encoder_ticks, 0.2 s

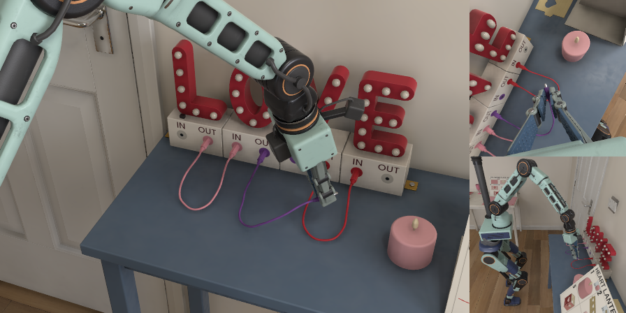R joints 25 36 -11 99 11 26 14, 528 -346 98, 26 -21 -94, -82 -57 -10, 11. Torso joints 336. Camera -287 -421 817, 75 20 -62, 24 -97 -3
2336,2463,1918,3169,2170,2347,2207,11,336

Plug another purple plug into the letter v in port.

2351,2461,1997,3170,2131,2338,2070,0,336
